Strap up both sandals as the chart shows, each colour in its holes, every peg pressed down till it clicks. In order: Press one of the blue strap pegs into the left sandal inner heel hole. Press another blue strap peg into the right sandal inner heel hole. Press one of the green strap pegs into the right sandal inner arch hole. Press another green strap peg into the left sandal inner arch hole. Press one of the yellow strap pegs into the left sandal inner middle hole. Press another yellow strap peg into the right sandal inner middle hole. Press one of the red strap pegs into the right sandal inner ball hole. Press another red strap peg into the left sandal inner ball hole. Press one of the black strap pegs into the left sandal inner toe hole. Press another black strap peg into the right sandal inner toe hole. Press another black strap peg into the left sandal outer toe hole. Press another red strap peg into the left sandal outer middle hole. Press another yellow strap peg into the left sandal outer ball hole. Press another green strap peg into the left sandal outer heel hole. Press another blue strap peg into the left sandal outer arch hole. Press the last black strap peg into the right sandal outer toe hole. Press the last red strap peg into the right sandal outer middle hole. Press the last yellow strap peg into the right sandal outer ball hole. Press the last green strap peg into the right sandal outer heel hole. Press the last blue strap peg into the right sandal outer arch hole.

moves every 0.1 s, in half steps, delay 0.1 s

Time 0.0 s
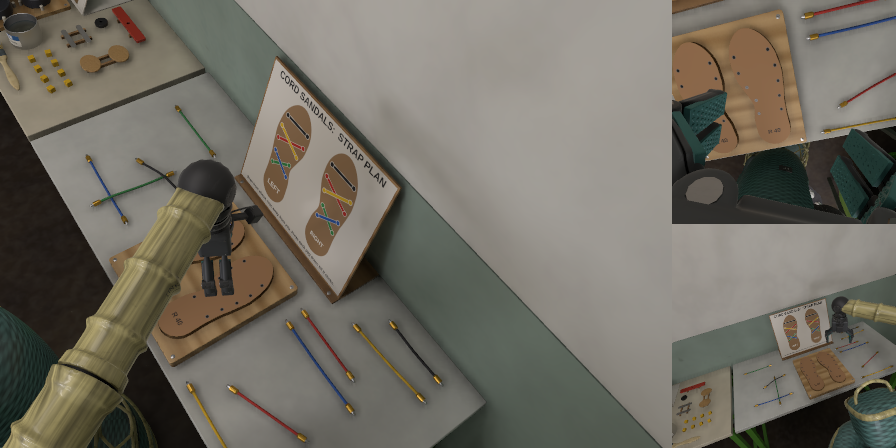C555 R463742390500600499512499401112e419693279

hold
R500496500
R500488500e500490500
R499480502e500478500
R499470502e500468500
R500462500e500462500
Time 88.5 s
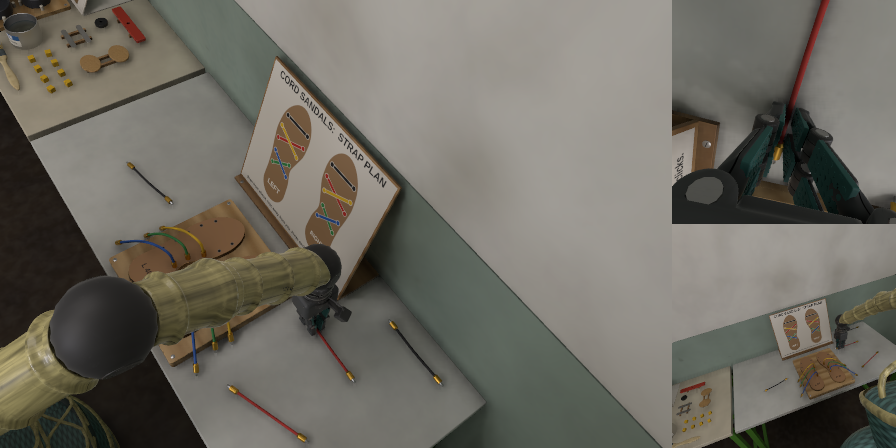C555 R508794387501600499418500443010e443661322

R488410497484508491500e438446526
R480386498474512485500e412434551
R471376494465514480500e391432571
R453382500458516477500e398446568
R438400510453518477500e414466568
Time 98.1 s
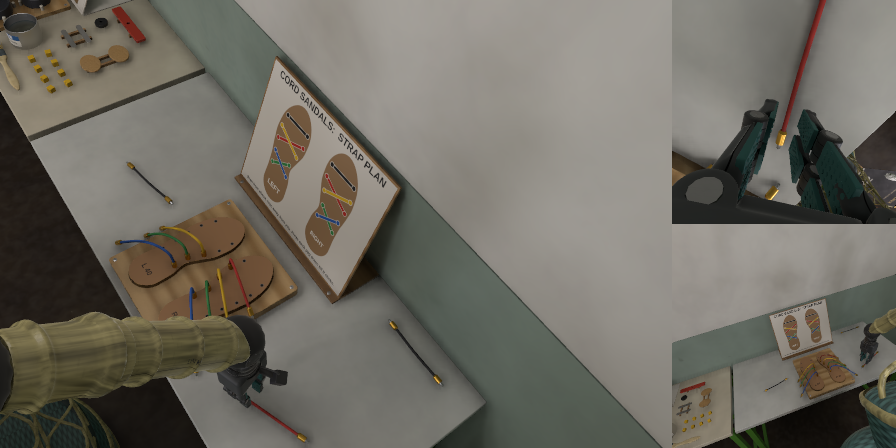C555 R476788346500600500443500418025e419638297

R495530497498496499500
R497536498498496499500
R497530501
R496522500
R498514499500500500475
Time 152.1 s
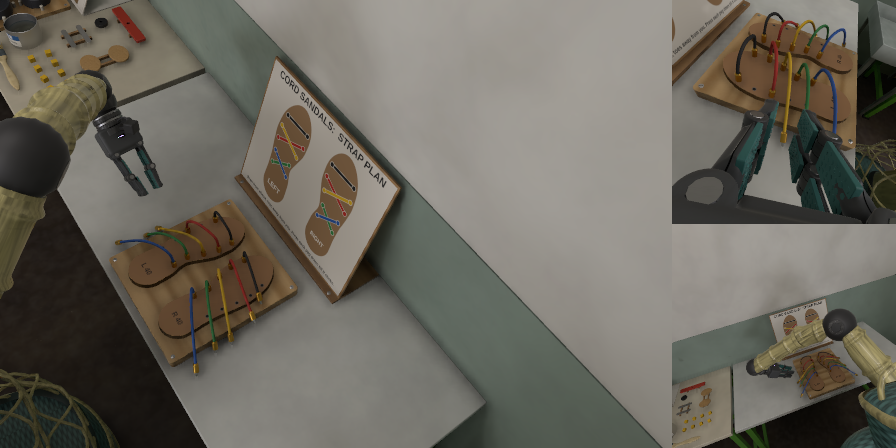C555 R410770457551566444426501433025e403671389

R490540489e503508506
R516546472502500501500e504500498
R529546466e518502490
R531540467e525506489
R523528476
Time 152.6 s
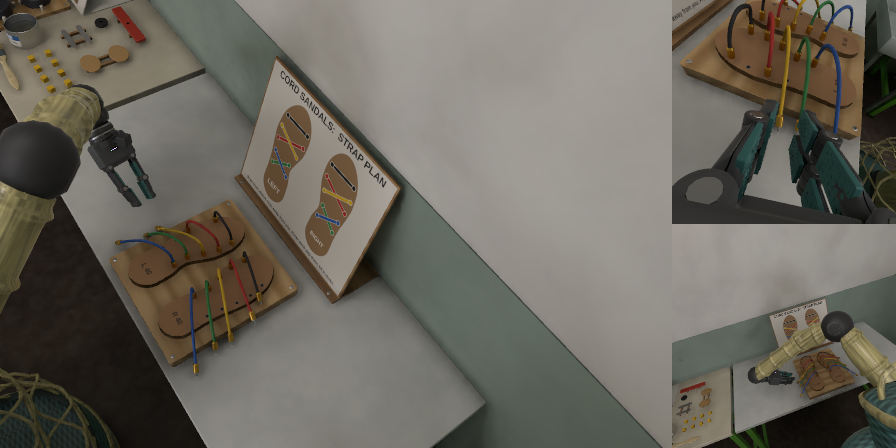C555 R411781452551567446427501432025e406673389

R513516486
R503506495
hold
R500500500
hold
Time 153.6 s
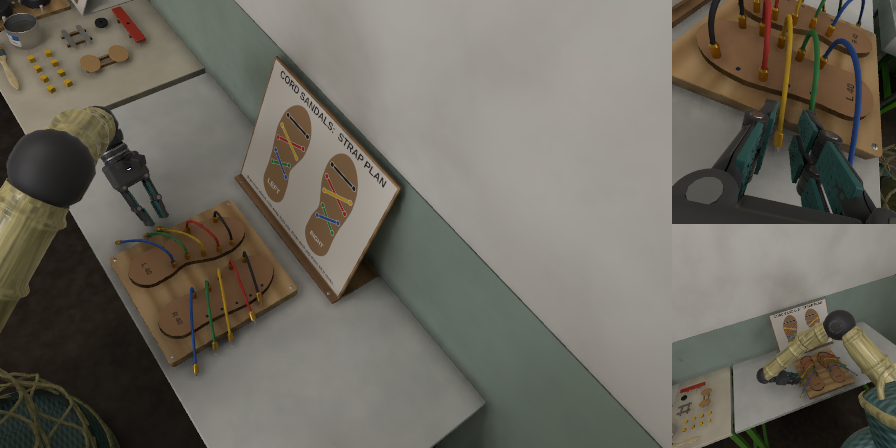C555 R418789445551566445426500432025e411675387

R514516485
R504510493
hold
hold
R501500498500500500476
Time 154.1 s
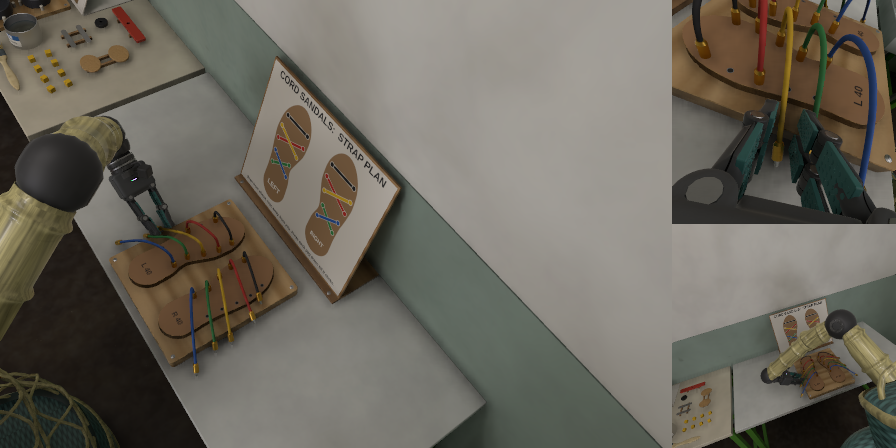C555 R420792443550566444426500433025e412675387

hold
hold
hold
R499498502
R494490506
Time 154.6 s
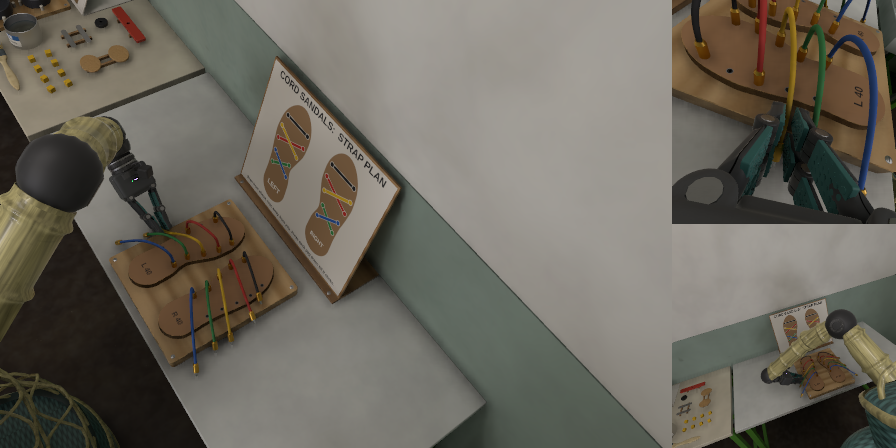C555 R420792443550566444426500433010e412675387

R494474510
R500452512498504499500e494484490
R511434509498506499500e499478481
R526420503498508499500e503470471
R539416500498510499500e505470468
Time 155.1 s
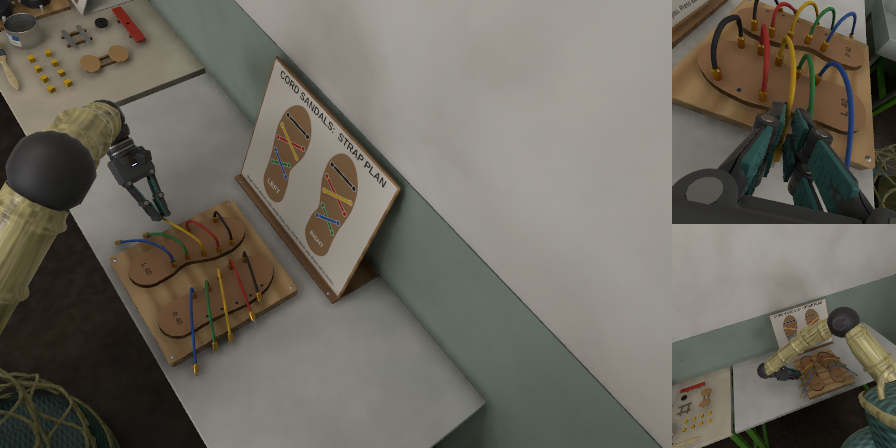C555 R422777445548566442423500436010e411670383

R554426504498512499500e508482475
R565448508498512499500e513498486
R573476510498510499500e520512498
R570506504497508498500e526524503
R554536487497506498500e529526503
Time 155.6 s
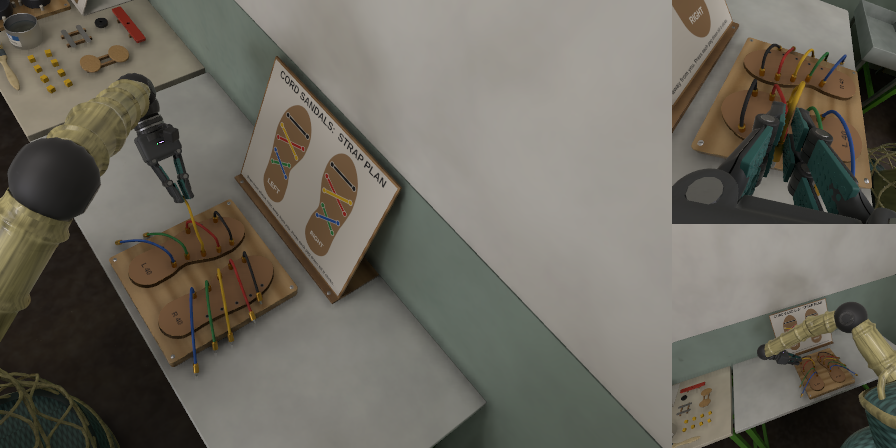C555 R439766447542565436417499444010e416670379

R538554474499506497500e528524500
R527554470e524518495
R519546472e520514493
R512532479
R504518489
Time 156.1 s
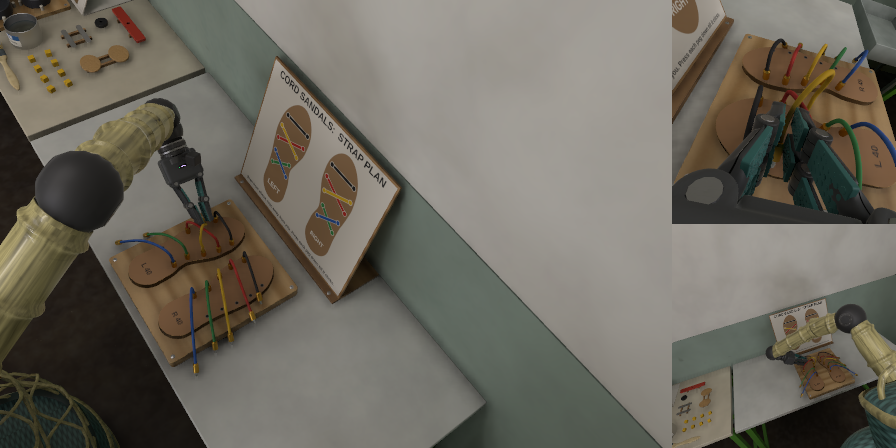C555 R446779440541564435415500447010e421675379

R502506497
hold
hold
hold
R496500502486500492500
R493500508474500485500e462526557
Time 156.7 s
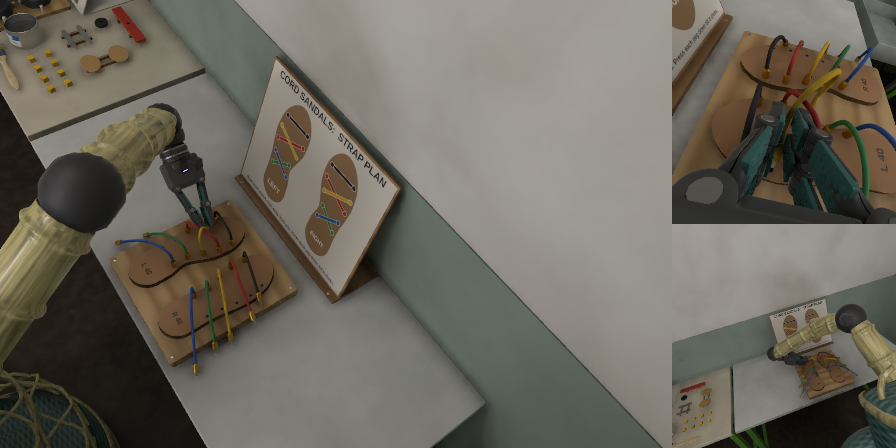C555 R446780439541563434415500447010e420676381

R490500513468500479500e455534564
R491500511470500480500
R493504505481500489500
R496508502
R500510500
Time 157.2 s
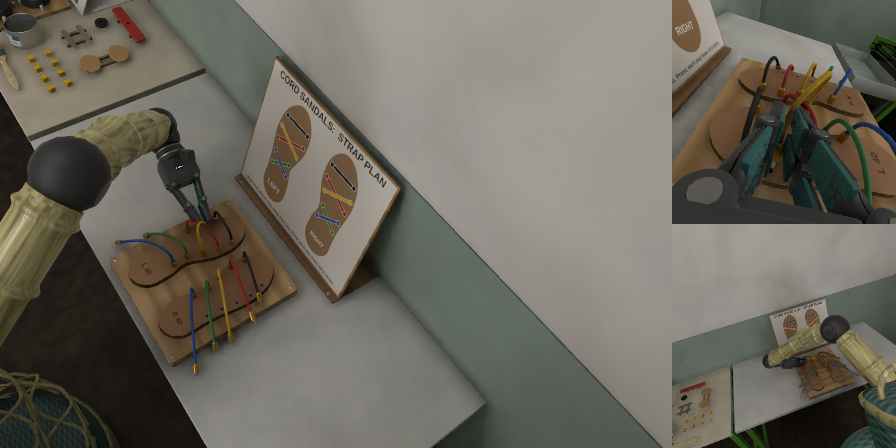C555 R445780442548541422415500447010e412683393

R501510498
R500508500
R500506500
R497504501
R496504502
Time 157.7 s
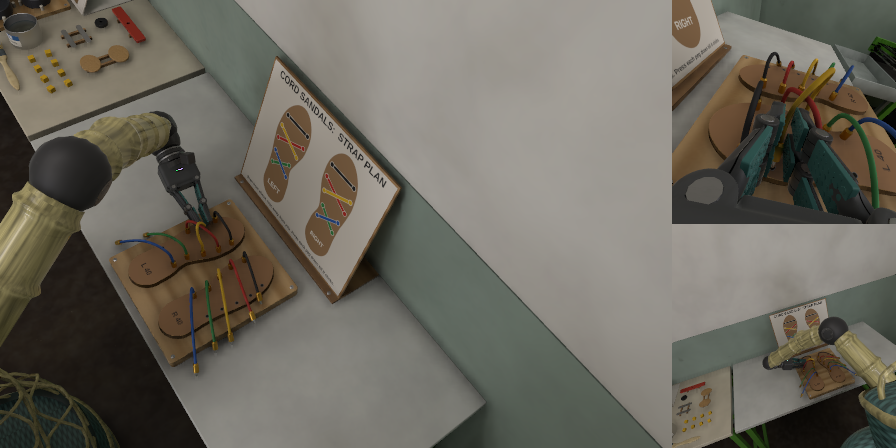C555 R445782442548541422415500447010e412684394

R496504507
R494504510
R491504511
R490502513e502504501
R489502515e502504501
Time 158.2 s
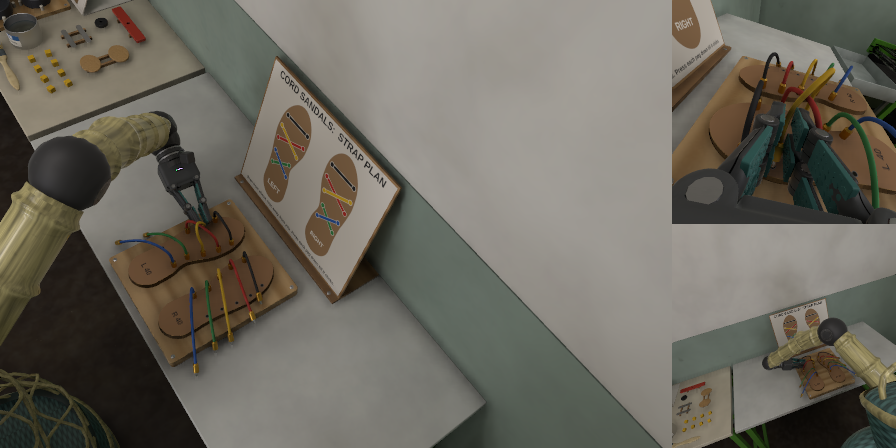C555 R444782443549539422415500447010e411685395

R489502515e499502502
R490502513e498502503
R492504509e499502502
Re500502500
hold
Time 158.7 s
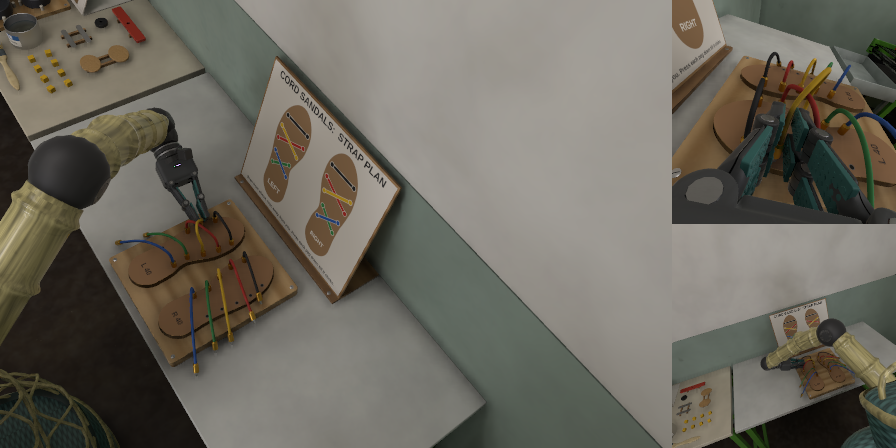C555 R443782444549539422415500447010e410685395

hold
hold
hold
hold
hold
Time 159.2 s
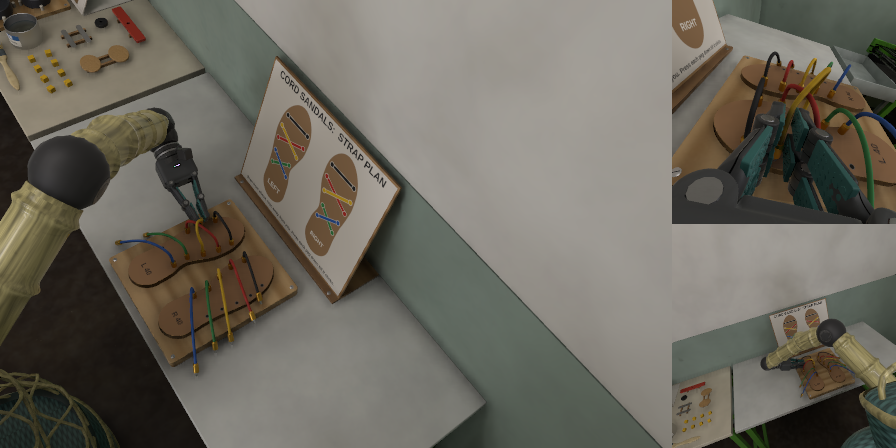C555 R443782444549539422415500447010e410685395

R494504506502500501500
R493504508500500500500
hold
hold
hold
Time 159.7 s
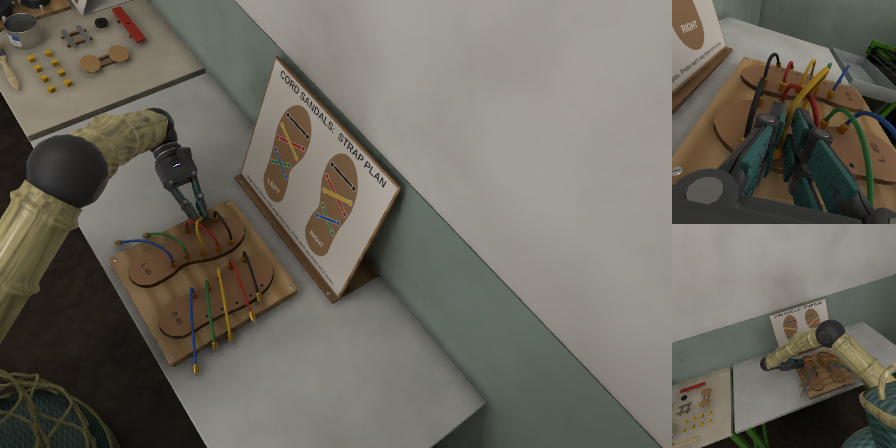C555 R443782445549538422415500447010e409686396

hold
R498506503
R499510502500500500500
R499514502
R499516502
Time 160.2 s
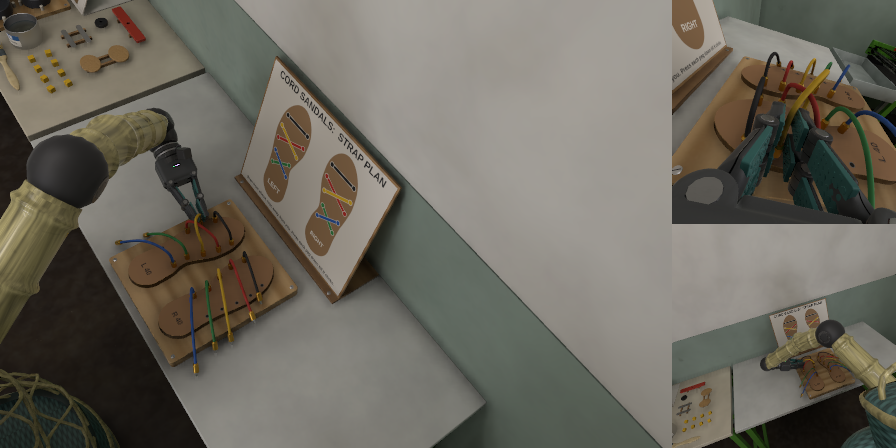C555 R443782445549537421415501447010e409686397

R499520502501500503500
R499522502
R497518501
R498518499
R500514500e511506497
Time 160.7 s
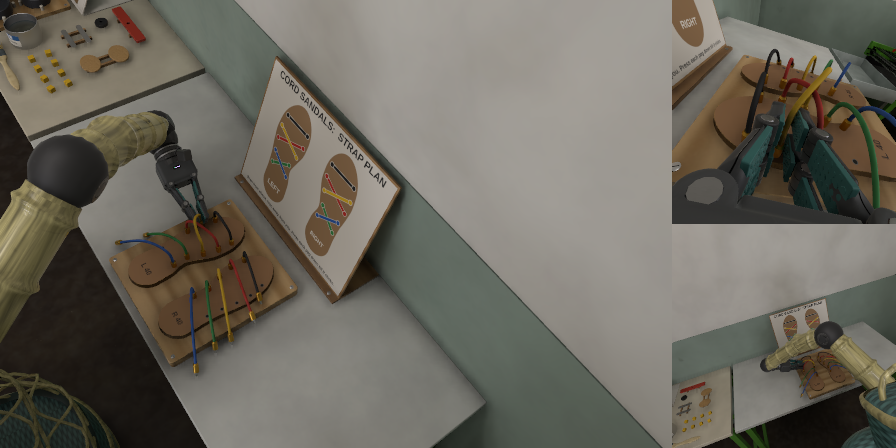C555 R443784445549537421415501447011e409688398

R500508500
hold
hold
R500500500500500500500
hold
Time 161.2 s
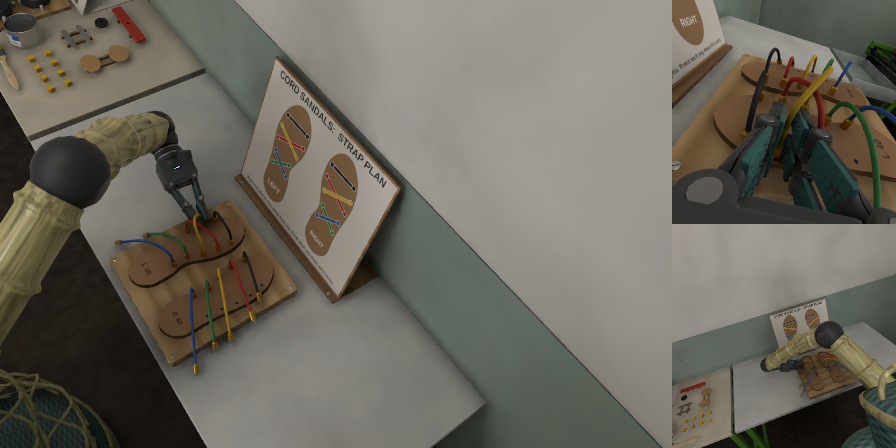C555 R443784445549537421415500447010e410688397

hold
hold
R500500500500500500514
hold
hold
hold
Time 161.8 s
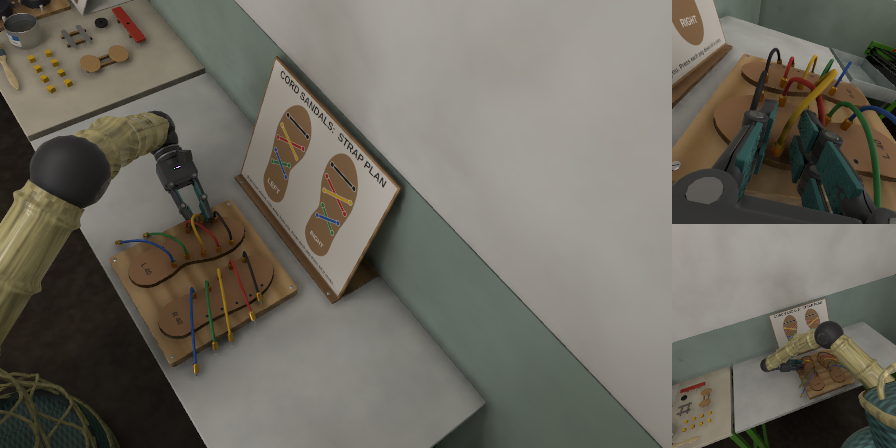C555 R443784445549537421415500447025e410688397

hold
hold
R491498511502500501500e513510498
R483494525e512516503
R474484540e503522511
R466476550e497526517
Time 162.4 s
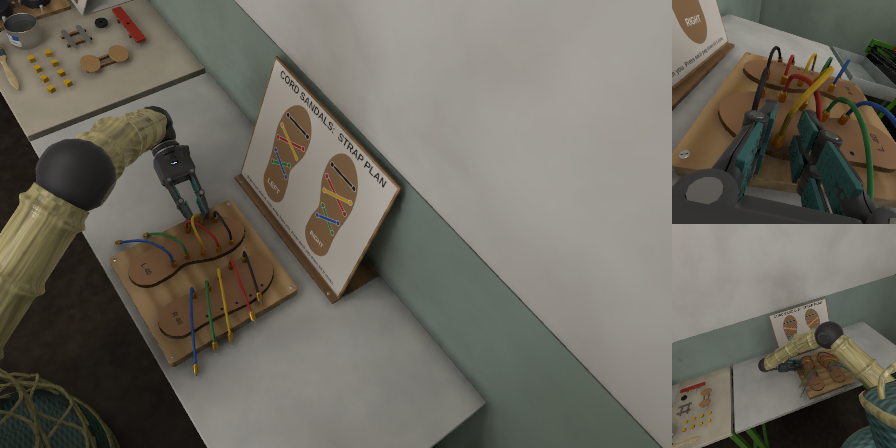C555 R439782450549538421415500447025e411691398

R474482536
R492494514
R499500502
hold
hold
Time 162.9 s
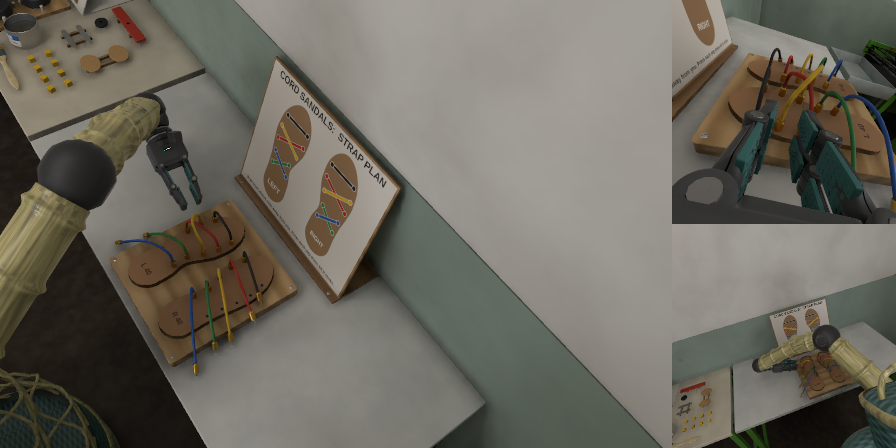C555 R436780455549538421415500447025e410693400

hold
hold
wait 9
R485496498502498501500
R467490497503494502500
R441484493507490504500e487464486
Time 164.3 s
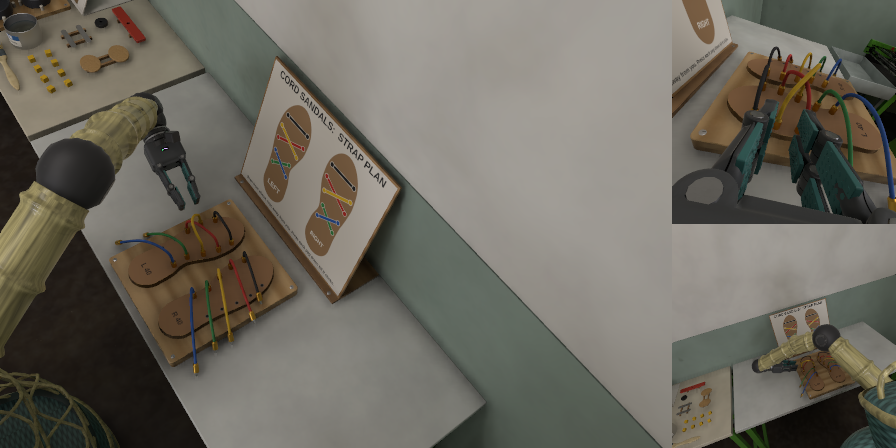C555 R433779455550539423416500445025e408690400

R417484491509488508500e486456480
R400490488513484510500e494460478
R394498487515482511500e499466478
R411508482514484513500e499474481
R436518479510486511500e500478484
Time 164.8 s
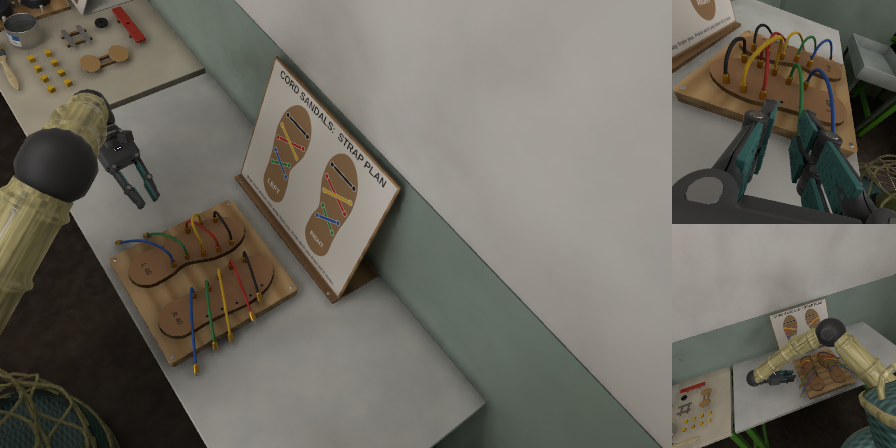C555 R408778452558552437426500433025e406680394

R470526473507492509500e495480488
R498528471504496505500e499484490
R511522477e498488492
R514514485e493490496
R507506492e494494499
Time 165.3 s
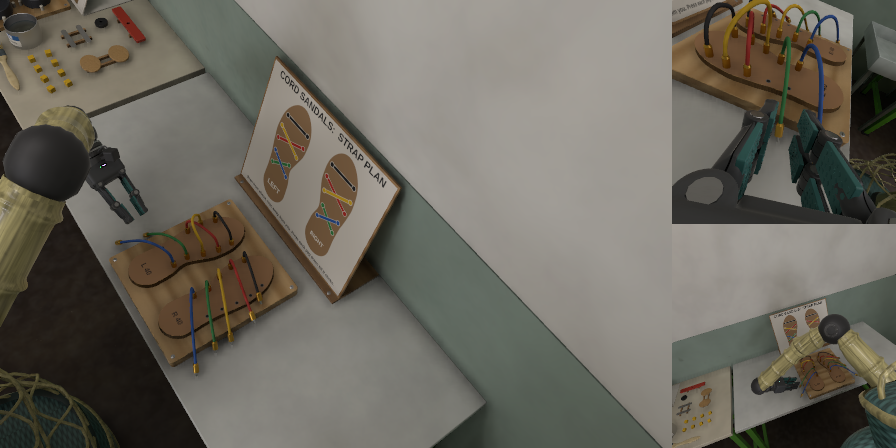C555 R406784445559556441429500429025e405676392

Re497498501
hold
hold
R511512490
R522524478498500499500
R528526472e520508493
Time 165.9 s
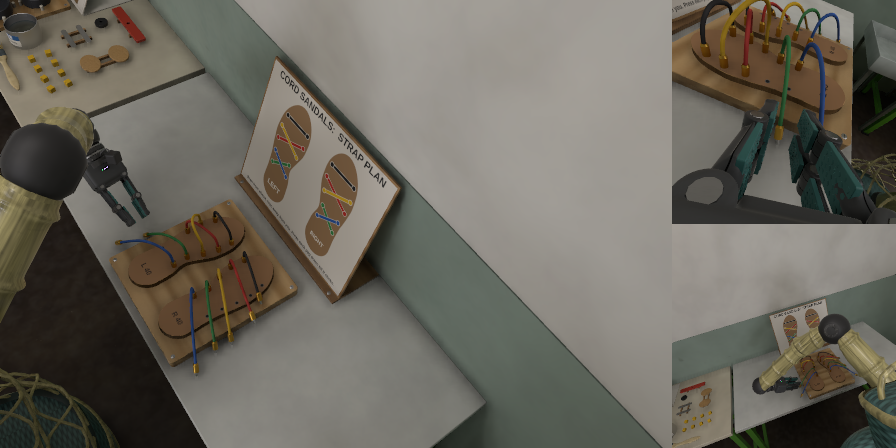C555 R408786443558556441429500430025e406676392

R526522476500498500500
R517516482
R510508492
R504504498
hold
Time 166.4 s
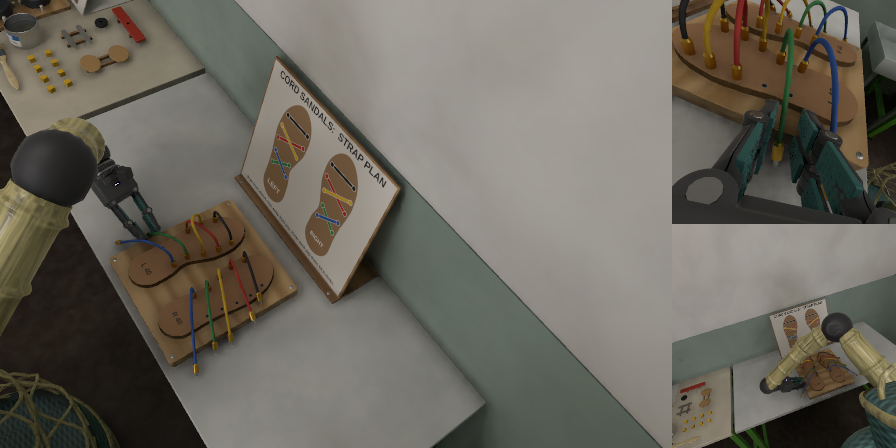C555 R413791439559555441430500429025e409677390

hold
R500500500500500500476
hold
hold
hold
hold
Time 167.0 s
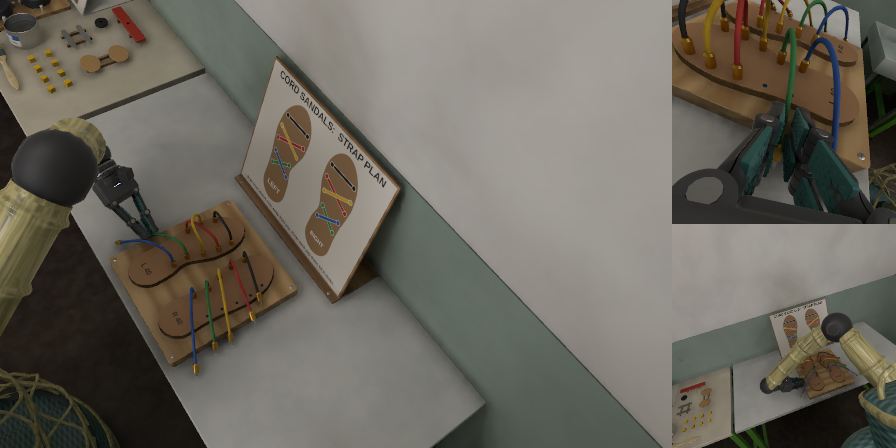C555 R413791439559555441430500429010e409677390

hold
R497496501
R493488505500502500500
R497472501502504501500e506486485
R512452488504506505500e522472462
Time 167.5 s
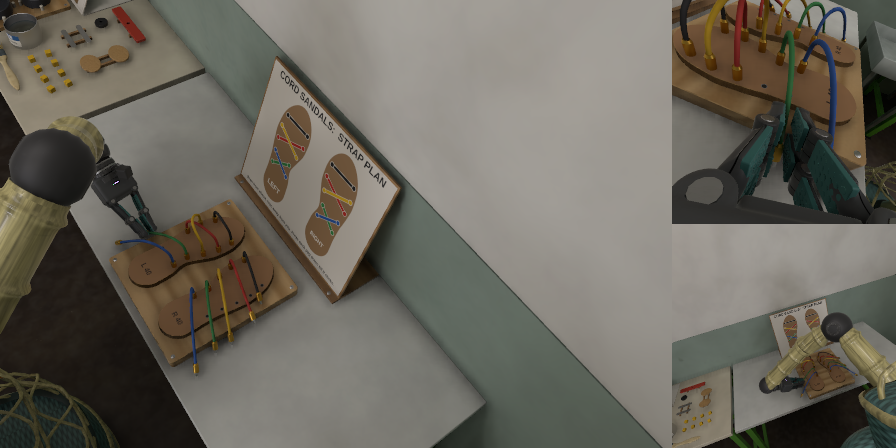C555 R412788439558556441429500430010e409676389

R532446470508508507500e534460441
R545454455509512508500e520446435
R548472449508510507500e501446443
R543490454504506505500e511466453
R537504461502504504500e522488466
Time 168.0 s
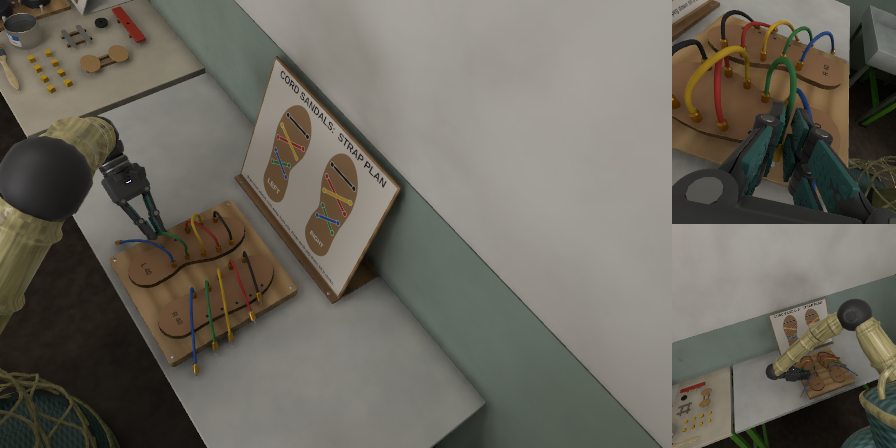C555 R423779428550563441423500436010e414664374

R528508472501504503500e520496477
R516504484
R505502496
hold
hold
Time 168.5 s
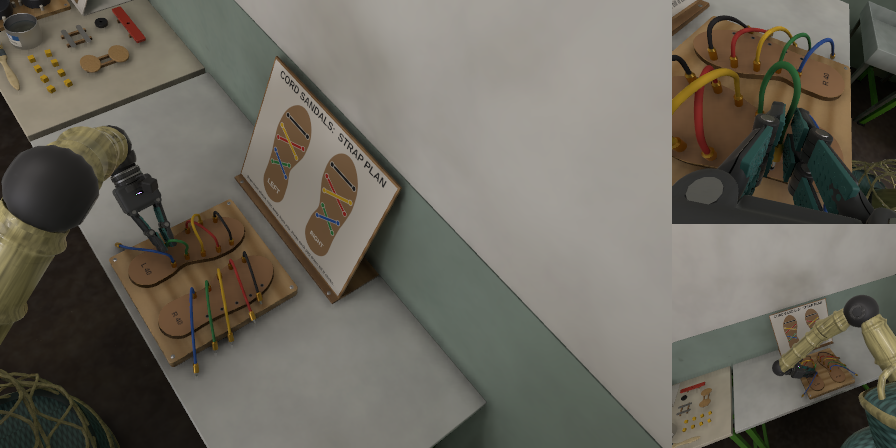C555 R427780424548564440422499437010e417663371

hold
R494500503486500485500
R490500508471500474500e438524578
R491504511477500480500e456524560
R495508504491500492500e485514526
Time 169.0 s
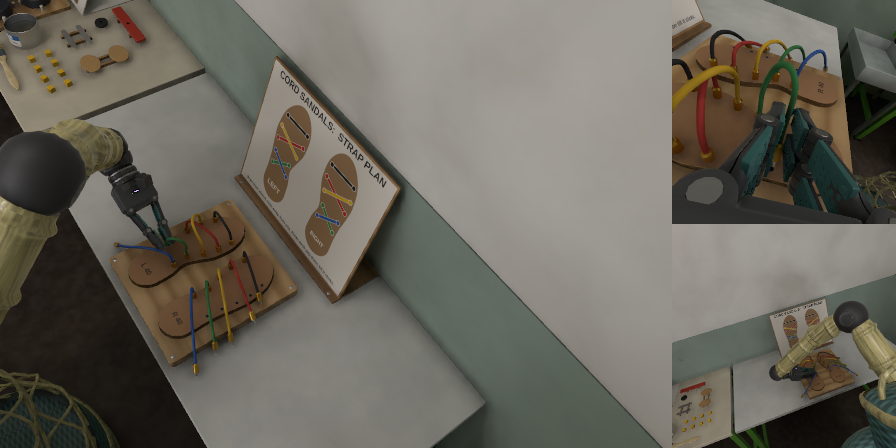C555 R425780426555549432422500437010e408667381

R503508495
R502508497
R499508502
R499508502
R500506500
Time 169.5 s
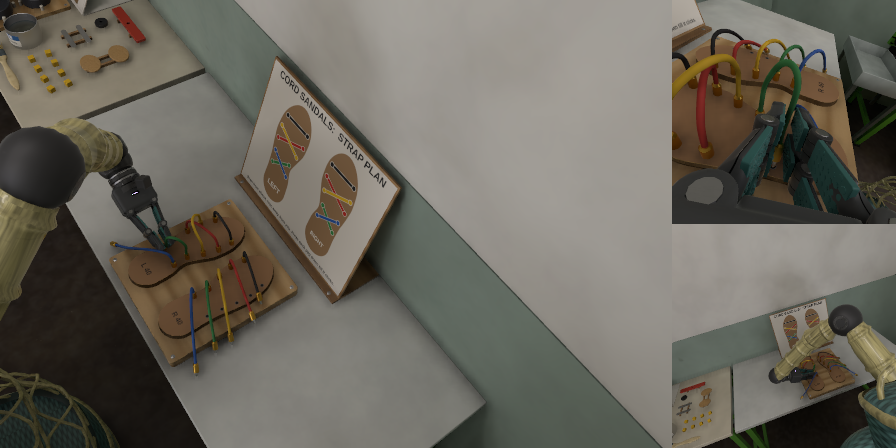C555 R426782425555548432422500437010e408668383

R496504502
R494504506
R490504508
R489502510
R488502512
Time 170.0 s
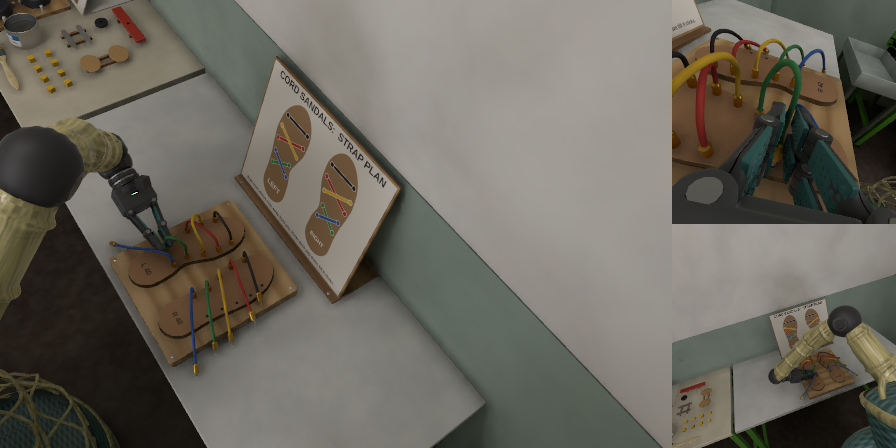C555 R425782426555547431422501437010e407668384

R490502513
R490502513
R492502509e504504500
R493502508
hold
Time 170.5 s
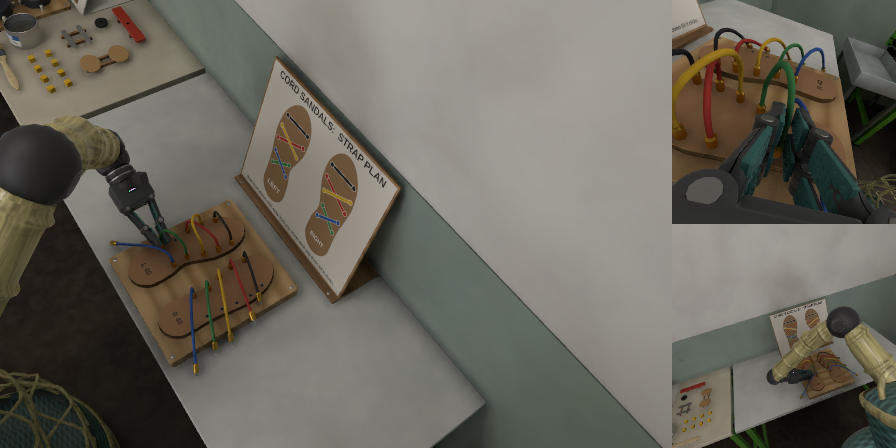C555 R424782428556547431422500437010e406669385

hold
hold
R499506502
R500510500
R500512500
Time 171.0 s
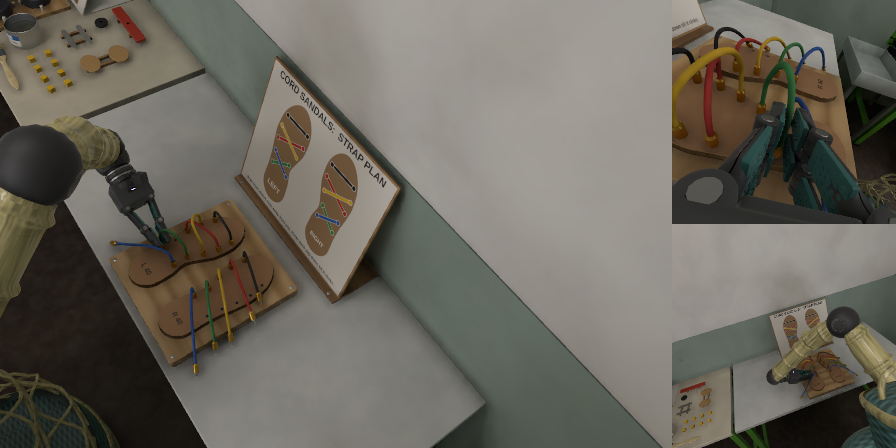C555 R424782428555547432422500437010e407669385

R500514500
R500520500
R500522500
R500518500
hold
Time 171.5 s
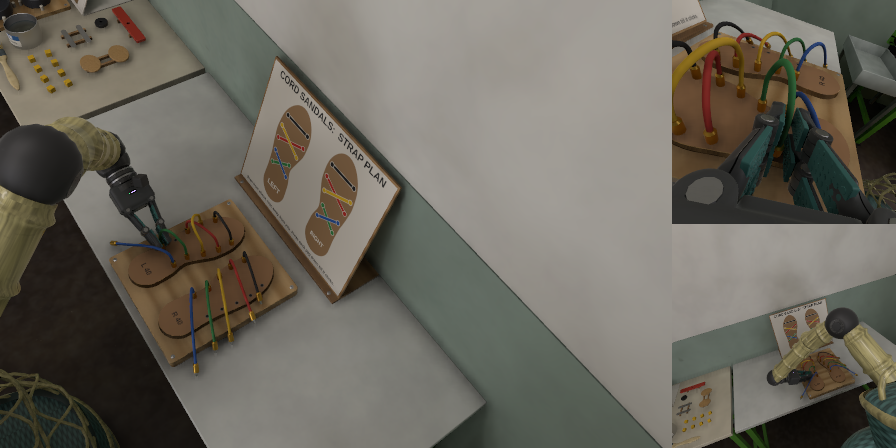C555 R424784428556547432422501437011e406670386

R500510500e509506501
R500506500e508504498
Re505502499
R500504500
hold
hold
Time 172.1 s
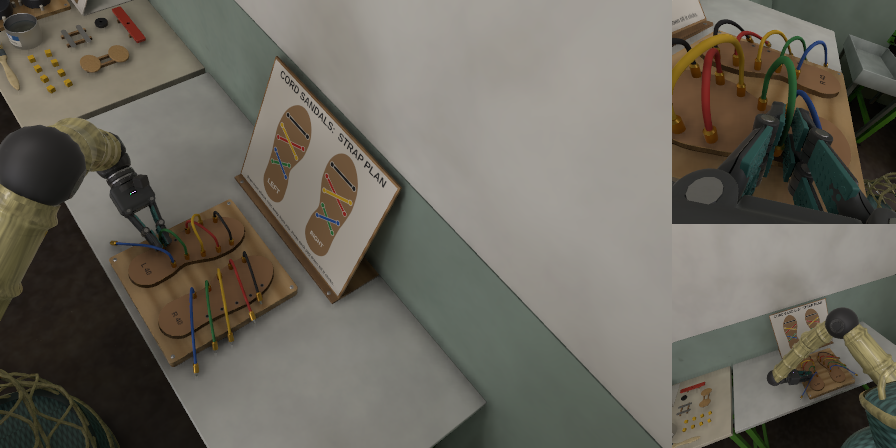C555 R424785428555548432422500437010e407670386

R500500500500500500500
hold
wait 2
R500500500500500500515
hold
hold
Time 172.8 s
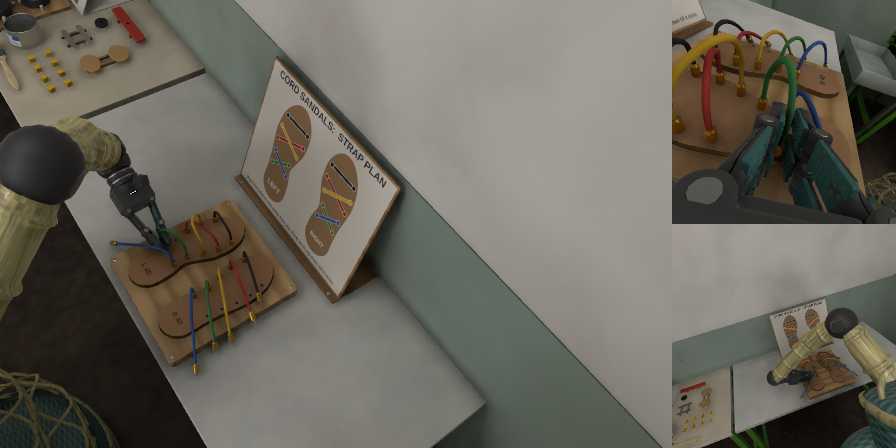C555 R424785428555547431422500437022e407670386

hold
R498498503
R491496511
R481488521
R466474534502498501500e481496509
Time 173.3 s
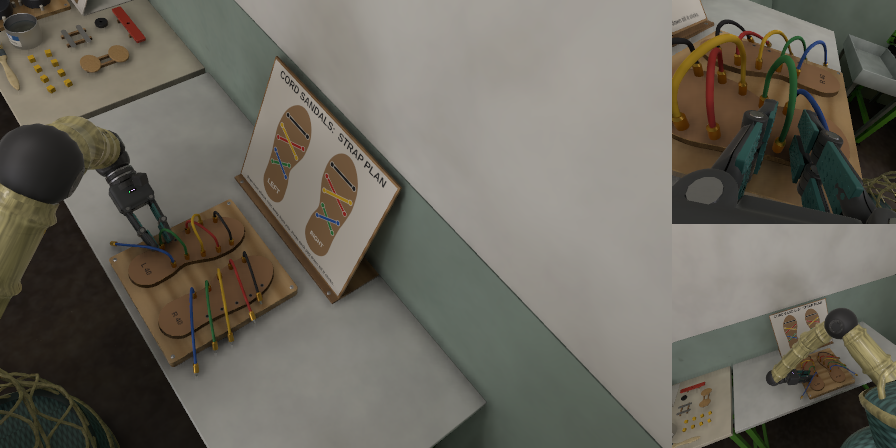C555 R422783430555547432422500437025e405670387

R452462542505496503500e477488503
R441454537509492508500e478474490
R428450528515486514500e488460470
R417454514524478523500e503450448
R412468504528474531500e519452437
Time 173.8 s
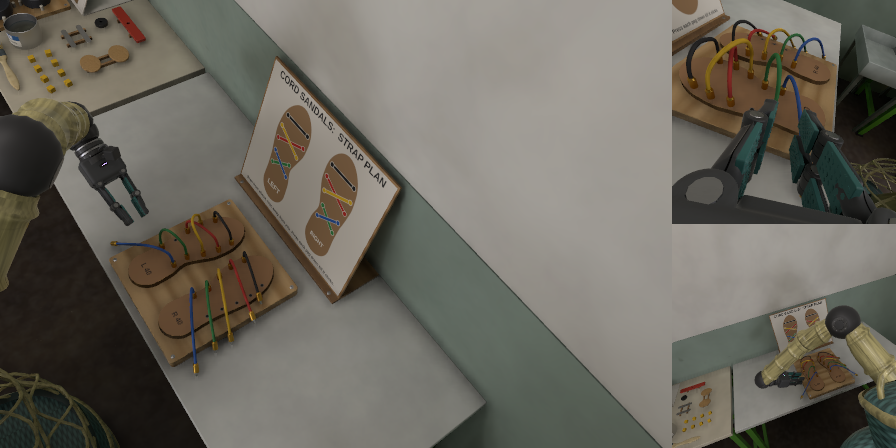C555 R404772439557561445430500429026e401662382

R412488500529472533500e531466439
R423510497526474531500e542486453
R451530492517480526500e544504468
R482542487510488518500e541514482
R509550484506494510500e534518494
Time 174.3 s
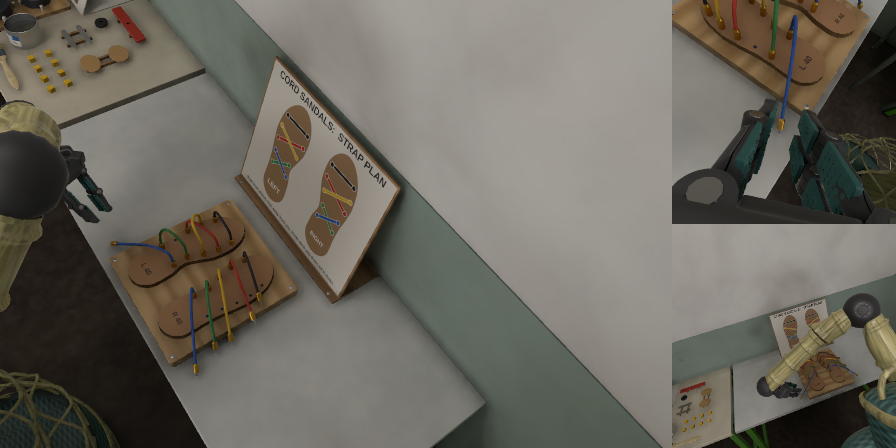C555 R388776437548582470446501416026e410658371

R521546484e525516501
R518534490e517514503
R510520492
hold
hold
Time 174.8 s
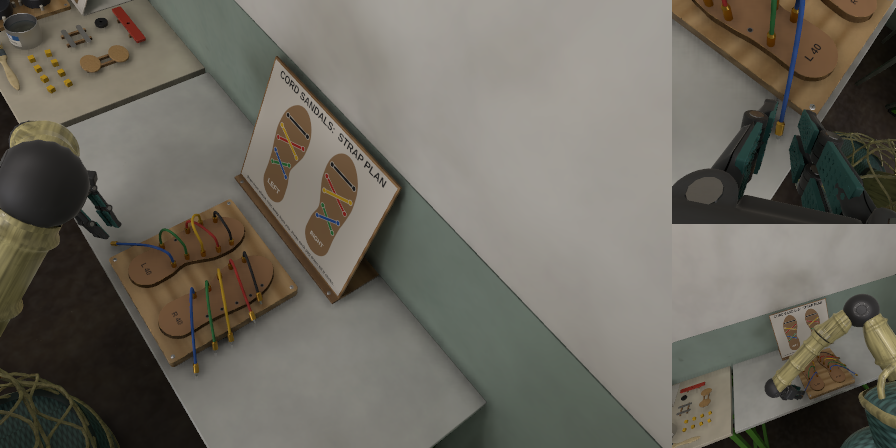C555 R392783435547583471447500415026e414661371

hold
R512516495498502499500
R523534488498504496500e507516511
R526542483498504496500e512518512
R523538484e512516507
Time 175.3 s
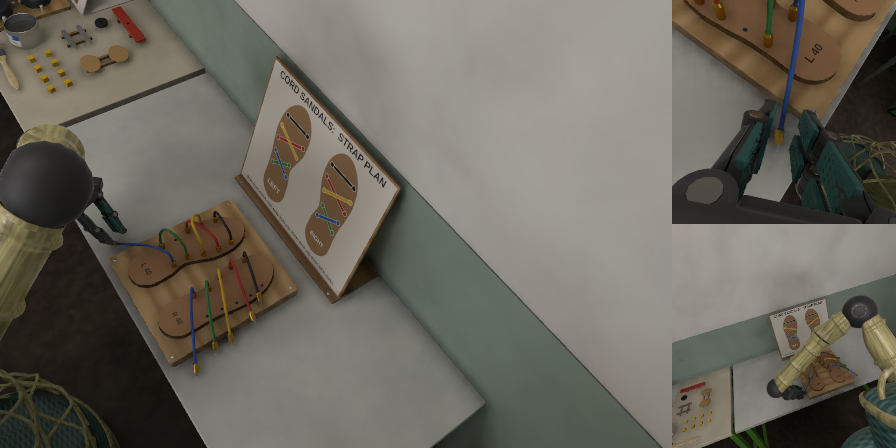C555 R396789432548582469445500417026e415664373

R516526489
R507514495
hold
hold
R500500500500502500475
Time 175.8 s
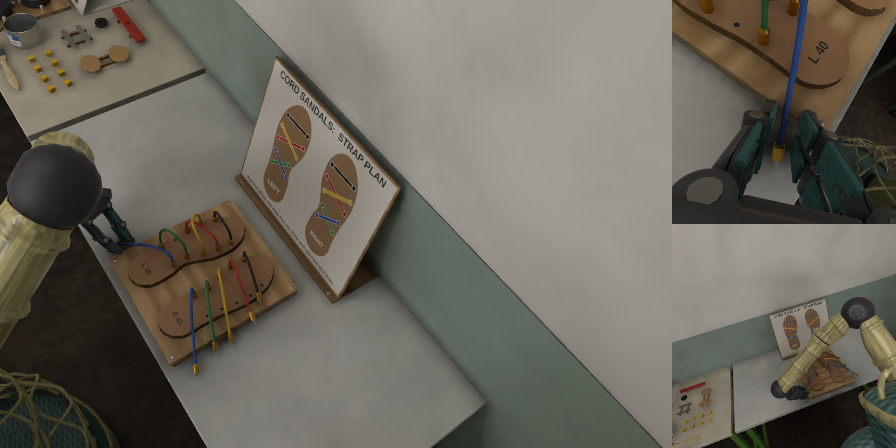C555 R398793431548582469445500417025e417665373

hold
hold
hold
R498498499
R496490502
